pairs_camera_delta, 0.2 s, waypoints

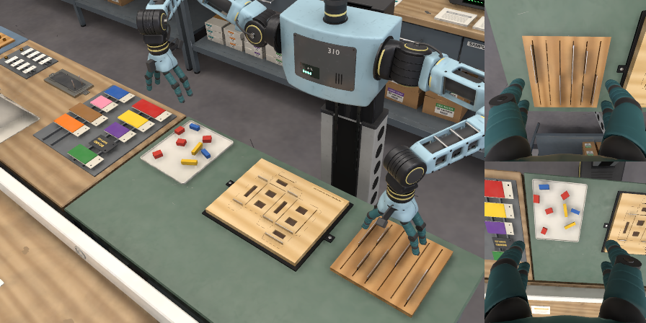R -220 -216 1488, 11 73 68, 81 34 -49, 112, tips 19 -66 131, 19 66 131, -19 66 131, -19 -66 131. L 364 170 1196, 10 73 68, -76 -38 53, 112, tips 18 66 131, 19 -66 131, -19 -66 131, -19 66 131. Base. Camera 1124, -10 -73 -68

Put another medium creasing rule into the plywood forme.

R: position x=+0 y=+0 z=+0 | L: position x=-6 y=+7 z=+9 grip=-19 thumb thumb_x=+0 thumb_y=-13 thumb_z=+0 index index_x=+0 index_y=+12 index_z=+0 middle middle_x=+0 middle_y=+12 middle_z=+0 ring ring_x=+0 ring_y=-12 ring_z=+0
